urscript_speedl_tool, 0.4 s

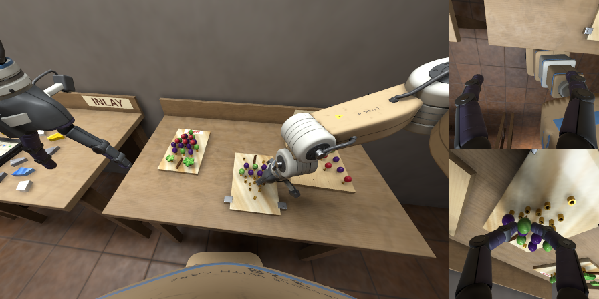R 156 487 295, -2 93 38, -86 18 -47, 17, tips 0 -17 146, 0 17 146. L -272 237 176, 0 100 0, 100 0 1, 126, tips 0 75 146, 0 -74 147. Base. Camera 558, 0 75 66, 100 0 0

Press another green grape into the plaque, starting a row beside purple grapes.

speedl(in_tool([0.003, -0.003, 0.005, -0.01, 0.00, 0.00]), a=5) # right
rq_move(250) # right
set_thumb([0.000, 0.004, -0.002]) # right
set_index([0.000, -0.004, -0.001]) # right
speedl(in_tool([0.000, 0.000, 0.000, 0.00, 0.00, 0.00]), a=5) # left
rq_move(0) # left
set_thumb([0.000, 0.000, 0.000]) # left
set_index([0.000, 0.000, 0.000]) # left
set_base([0.000, 0.000, 0.000])
